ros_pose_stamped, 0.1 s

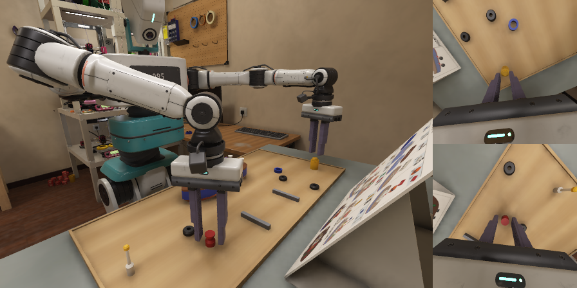R 571 -190 853, 0 0 -100, -88 -47 0, 38. L 602 345 902, 0 0 -100, -93 37 0, 25. Base. Camera 837 -449 1161, -65 70 -29, 74 67 -3
right_pose: {position: {x: 0.5706, y: -0.1901, z: 0.8529}, orientation: {x: 0.859, y: -0.512, z: 0.000, w: 0.001}}
right_gripper: {position: 0.0381}
left_pose: {position: {x: 0.6022, y: 0.3448, z: 0.9015}, orientation: {x: 0.561, y: -0.828, z: 0.001, w: 0.001}}
left_gripper: {position: 0.0251}
base: {forward: 0.0000, left: 0.0000, turn_left: 0.000}

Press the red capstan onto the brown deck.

right_pose: {position: {x: 0.5706, y: -0.1901, z: 0.8449}, orientation: {x: 0.859, y: -0.512, z: 0.001, w: 0.000}}
